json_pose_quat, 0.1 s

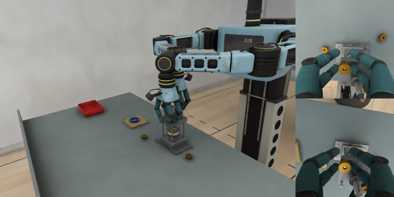R 474 -35 144, 0 0 -100, -14 99 0, 18, tips 19 -17 131, 19 17 131, -19 19 132, -19 -19 132. L 571 27 144, 1 1 -100, 2 -100 -1, 18, tips 19 17 131, 19 -17 131, -19 -19 131, -19 19 131. Base. Camera 1025 622 530, -49 -79 -37, -83 55 -6
{"right": {"position": [0.474, -0.035, 0.144], "rotation": [0.000, -0.071, 0.997, 0.000], "gripper": 0.018, "thumb": [0.019, -0.017, 0.131], "index": [0.019, 0.017, 0.131], "middle": [-0.019, 0.019, 0.132], "ring": [-0.019, -0.019, 0.132]}, "left": {"position": [0.571, 0.027, 0.144], "rotation": [0.003, -1.000, -0.009, -0.003], "gripper": 0.018, "thumb": [0.019, 0.017, 0.131], "index": [0.019, -0.017, 0.131], "middle": [-0.019, -0.019, 0.131], "ring": [-0.019, 0.019, 0.131]}, "base": [0.000, 0.000, 0.000]}

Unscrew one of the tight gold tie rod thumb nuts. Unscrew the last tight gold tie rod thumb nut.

{"right": {"position": [0.478, -0.045, 0.143], "rotation": [0.000, -0.359, 0.933, 0.000], "gripper": 0.008, "thumb": [0.019, -0.012, 0.129], "index": [0.019, 0.009, 0.128], "middle": [-0.019, 0.008, 0.128], "ring": [-0.019, -0.009, 0.128]}, "left": {"position": [0.568, 0.038, 0.144], "rotation": [0.000, -0.947, -0.322, 0.000], "gripper": 0.009, "thumb": [0.019, 0.012, 0.128], "index": [0.019, -0.009, 0.127], "middle": [-0.019, -0.009, 0.127], "ring": [-0.019, 0.009, 0.127]}}
